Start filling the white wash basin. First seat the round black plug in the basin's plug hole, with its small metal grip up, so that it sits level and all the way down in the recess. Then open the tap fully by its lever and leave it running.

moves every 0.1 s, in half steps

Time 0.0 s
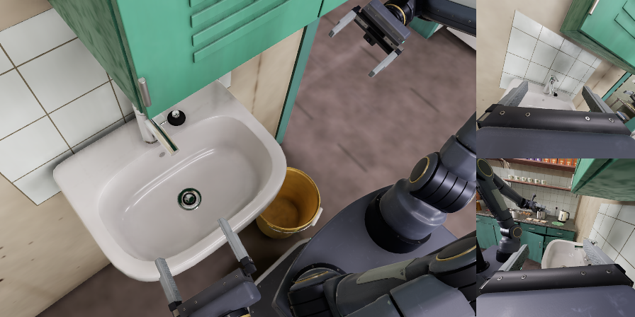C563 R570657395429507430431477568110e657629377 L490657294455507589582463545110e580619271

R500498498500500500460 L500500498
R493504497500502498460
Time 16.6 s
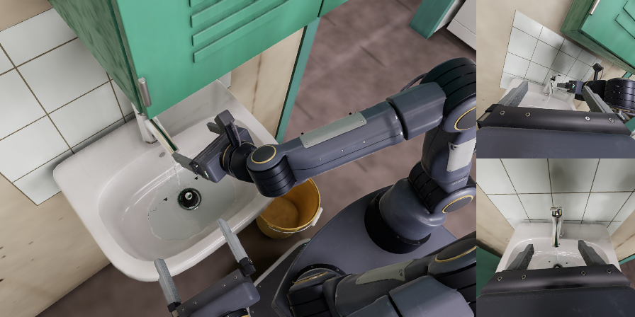C563 R487681353439557555567500574090e593621342 L489657294455507589582463545110e580619271

hold
hold
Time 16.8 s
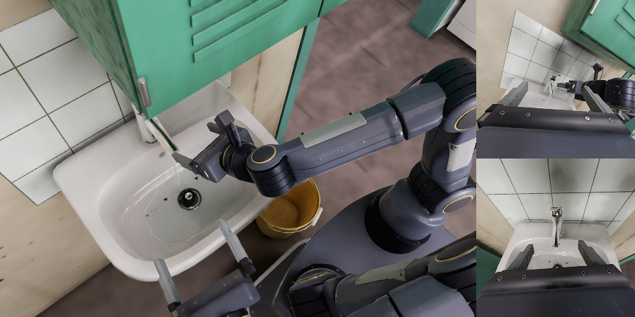C563 R487681353439557555567500574090e593621342 L489657294455507589582463545110e580619271

hold
hold
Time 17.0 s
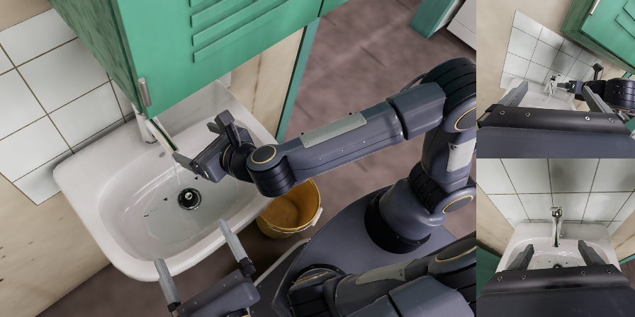C563 R487681353439557555567500574090e593621342 L489657294455507589582463545110e580619271

hold
hold
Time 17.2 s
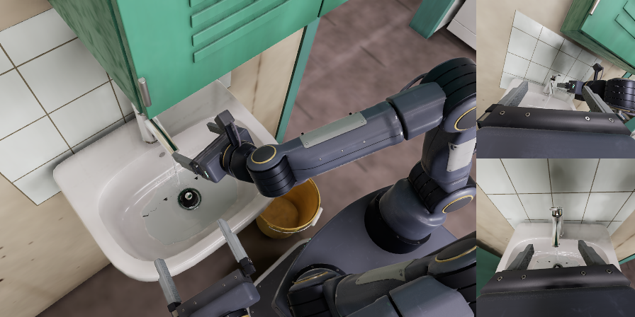C563 R487681353439557555567500574090e593621342 L489657294455507589582463545110e580619271

hold
hold
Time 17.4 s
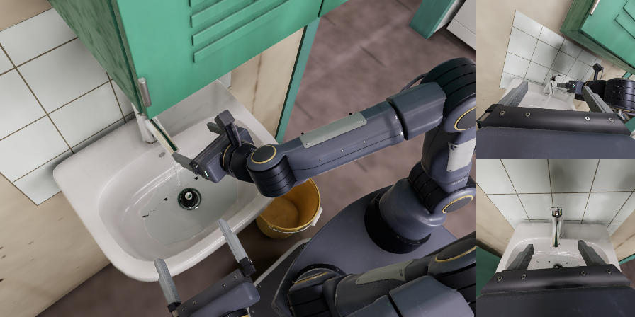C563 R487681353439557555567500574090e593621342 L489657294455507589582463545110e580619271

hold
hold
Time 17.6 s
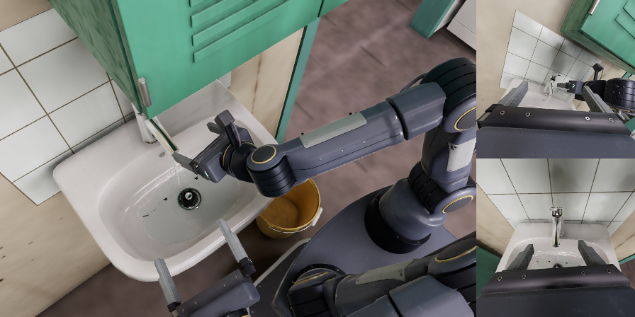C563 R487681353439557555567500574090e593621342 L489657294455507589582463545110e580619271

hold
hold
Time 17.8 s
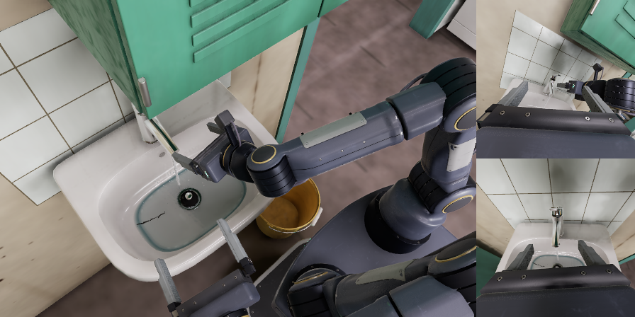C563 R487681353439557555567500574090e593621342 L489657294455507589582463545110e580619271

hold
hold
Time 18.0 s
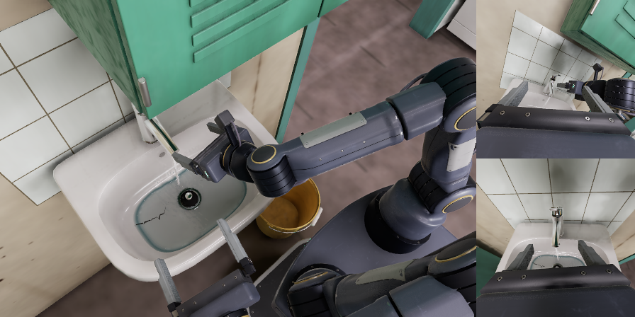C563 R487681353439557555567500574090e593621342 L489657294455507589582463545110e580619271

hold
hold
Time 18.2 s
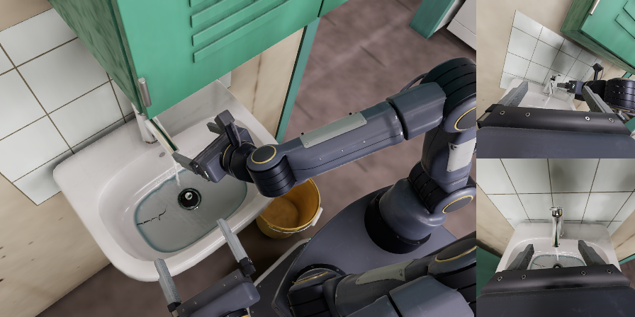C563 R487681353439557555567500574090e593621342 L489657294455507589582463545110e580619271

hold
hold
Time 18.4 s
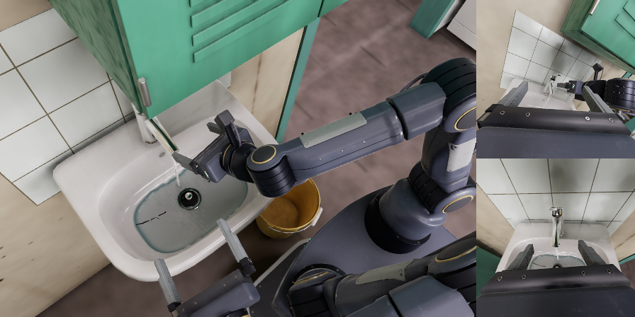C563 R487681353439557555567500574090e593621342 L489657294455507589582463545110e580619271

hold
hold
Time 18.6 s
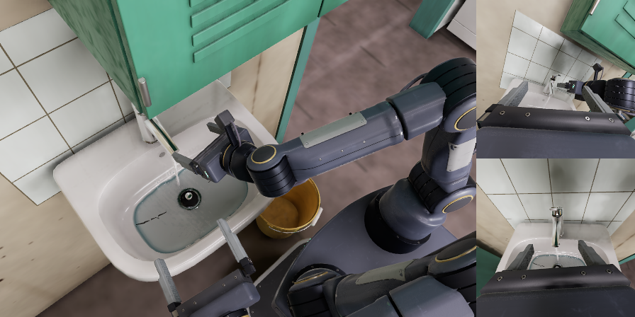C563 R487681353439557555567500574090e593621342 L489657294455507589582463545110e580619271

hold
hold
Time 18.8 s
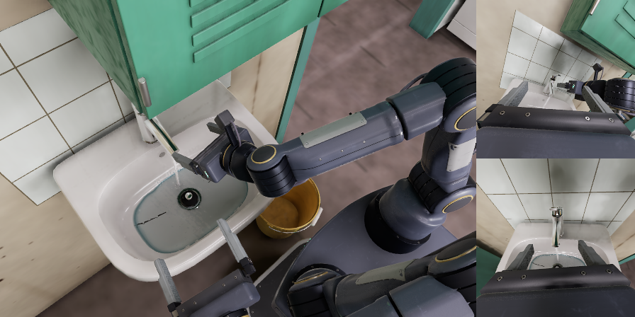C563 R487681353439557555567500574090e593621342 L489657294455507589582463545110e580619271

hold
hold
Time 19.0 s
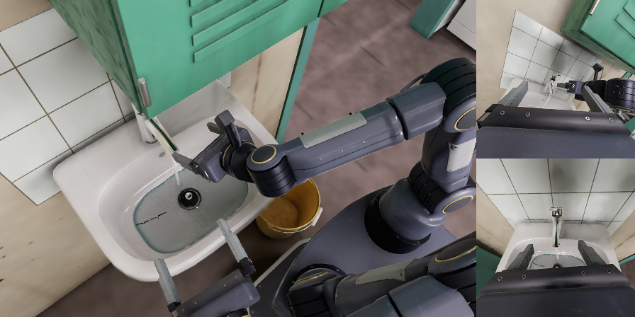C563 R487681353439557555567500574090e593621342 L489657294455507589582463545110e580619271

hold
hold
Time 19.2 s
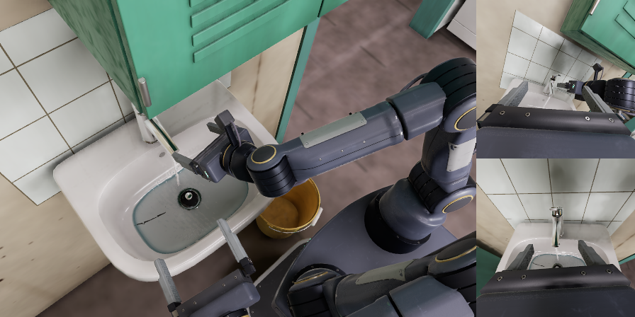C563 R487681353439557555567500574090e593621342 L489657294455507589582463545110e580619271

done
